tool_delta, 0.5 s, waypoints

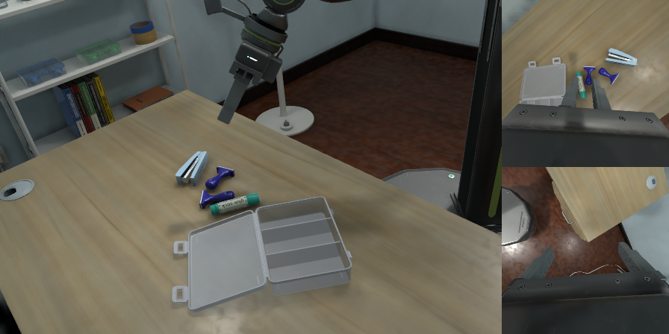R -139 133 1148, -16 94 -31, -94 -25 -25, 110. L -86 346 670, -54 83 -15, 5 21 98, 22. Camera 515, -8 56 82, 99 14 0

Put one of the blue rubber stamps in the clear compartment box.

R488488545500500500500 L476510540
